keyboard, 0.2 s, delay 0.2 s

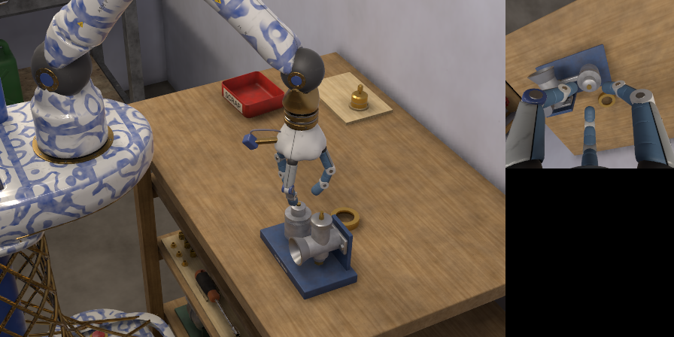R 83 956 1225, 1 100 0, 40 0 92, 44, tips 0 -30 146, 26 15 147, -26 15 147. Base. Camera 1094, 0 60 80, 100 0 0

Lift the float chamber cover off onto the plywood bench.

> f13 x7 thumb 0 5 0 index -5 -3 1 middle 5 -3 1
